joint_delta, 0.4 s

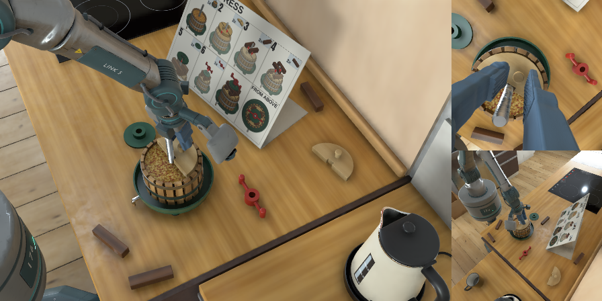R joints -12 31 112 12 26 139, 561 138 166, 17 13 -98, 68 -74 2, 26. Torso joints 330. Base. Camera 474 -598 1166, 14 56 -81, 97 -24 1

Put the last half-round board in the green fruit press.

R514515450515498497500 B500500500
